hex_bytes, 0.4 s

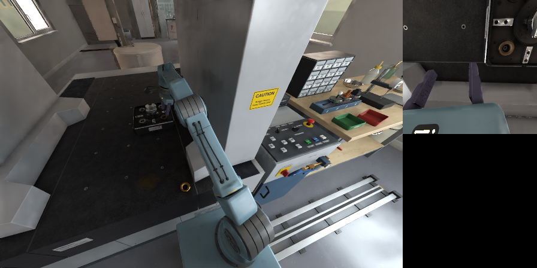R -221 432 665, -27 95 -15, -50 0 87, 61. Base. Camera 636, 0 70 72, 100 0 0

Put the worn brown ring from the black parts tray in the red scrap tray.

6F99D78C06CB8C1B5F272800800800
